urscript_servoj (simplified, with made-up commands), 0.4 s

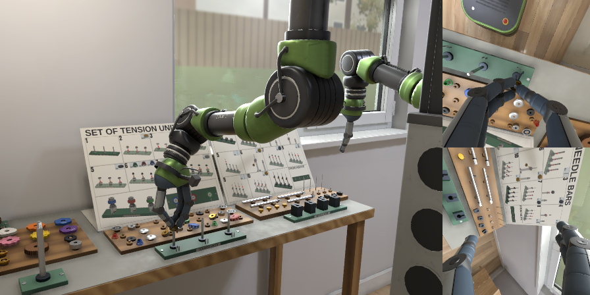R joints 5 -15 124 -5 -104 -5, 456 -266 256, 69 -8 -72, 72 4 69, 126, tips 0 -75 146, 12 74 147, -12 74 147. L joints 6 -8 90 -39 -89 -79, 381 321 80, 0 -2 -100, -24 97 -2, 0, tips 0 8 144, 12 -9 147, -12 -8 146. Torso joints 814. Base. Camera -420 669 423, 84 -50 -19, -51 -86 2
right: servoj([0.0892, -0.2689, 2.1593, -0.0835, -1.8176, -0.0839])
right: rq_move(0)
right: set_thumb([0.000, -0.075, 0.146])
right: set_index([0.012, 0.074, 0.147])
right: set_middle([-0.012, 0.074, 0.147])
left: servoj([0.1107, -0.1389, 1.5715, -0.6731, -1.5508, -1.3803])
left: rq_move(255)
left: set_thumb([0.000, 0.008, 0.144])
left: set_index([0.012, -0.009, 0.147])
left: set_middle([-0.012, -0.008, 0.146])
set_torso([0.814])
set_base([0.000, 0.000, 0.0000])

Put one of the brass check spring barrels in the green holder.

right: servoj([0.0895, -0.2699, 2.1605, -0.0833, -1.8173, -0.0841])
left: servoj([0.1540, -0.1400, 1.5701, -0.6222, -1.5166, -1.4189])
left: set_thumb([0.000, 0.004, 0.142])
left: set_index([0.012, -0.004, 0.144])
left: set_middle([-0.012, -0.004, 0.144])
set_base([0.000, 0.000, -0.0001])
